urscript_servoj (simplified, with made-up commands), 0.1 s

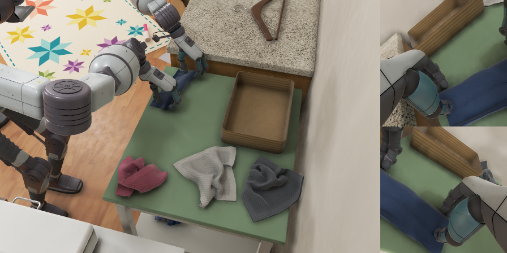R joints 121 14 -110 109 -132 82 -68, 665 125 32, 0 0 -100, 99 -14 0, 38, tips 21 29 153, 30 87 155, 6 87 154. L joints 92 67 -75 111 54 -53 40, 723 317 32, -1 0 -100, -98 21 1, 32, tips 21 -32 153, 30 -84 155, 6 -84 154. Torso joints 406. Camera 1004 -855 1079, -16 63 -76, 97 23 -1
right: servoj([2.1062, 0.2493, -1.9255, 1.9010, -2.3038, 1.4394, -1.1834])
right: rq_move(173)
right: set_thumb([0.021, 0.029, 0.153])
right: set_index([0.030, 0.087, 0.155])
right: set_middle([0.006, 0.087, 0.154])
left: servoj([1.6013, 1.1737, -1.3139, 1.9448, 0.9347, -0.9285, 0.6999])
left: rq_move(186)
left: set_thumb([0.021, -0.032, 0.153])
left: set_index([0.030, -0.084, 0.155])
left: set_middle([0.006, -0.084, 0.154])
set_torso([0.406])

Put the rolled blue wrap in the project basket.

right: servoj([2.0989, 0.2477, -1.9306, 1.8967, -2.3125, 1.4359, -1.1802])
right: rq_move(174)
right: set_middle([0.006, 0.088, 0.154])
left: servoj([1.5904, 1.1733, -1.3136, 1.9457, 0.9133, -0.9198, 0.7176])
left: set_thumb([0.022, -0.032, 0.154])
left: set_index([0.030, -0.084, 0.154])
left: set_middle([0.006, -0.085, 0.154])
